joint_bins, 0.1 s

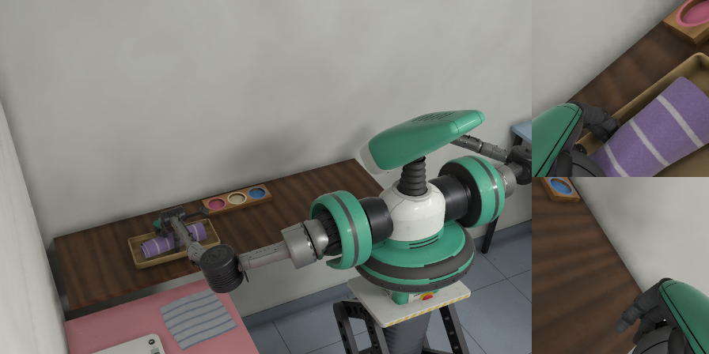R joints 56 72 -51 118 72 -59 12, 486 -229 139, 1 0 -100, 86 52 1, 18, tips 15 24 125, 15 70 126, 7 43 74, -10 40 66, -21 39 60. L joints 31 73 -34 78 79 -42 -4, 527 519 21, 0 0 -100, -100 2 0, 63, tips 15 -7 124, 23 -85 125, 6 -85 125, -10 -40 66, -21 -39 59. Torso joints 267. Base. Camera -933 825 1403, 73 -32 -61, -39 -92 0

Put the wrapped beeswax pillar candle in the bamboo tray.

128 128 128 128 128 128 128 47 128 128 128 128 128 128 128 128 128 128 128 128 128 128 128 129 132 130 132 129 125 130 167 128 127 128 128 128 128 128 128 128 128 128 128 128 128 128 128 128 128 128
